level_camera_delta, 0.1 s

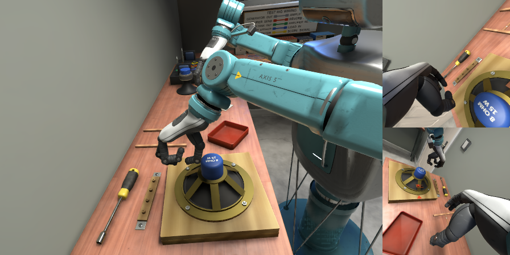R 49 247 673, 0 100 0, -77 0 -64, 81, tips 15 -1 124, 21 94 126, 4 95 126. L -52 319 349, 0 99 -16, 100 -1 -4, 6, tips 17 -32 106, 18 -63 108, 7 -43 74. Base. Camera 1310, -5 53 85, 100 10 0

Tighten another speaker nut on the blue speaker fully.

R500500500500500500501t500500500i500500500m500501500 L500495517498481502501t500500500i500500500m500500500
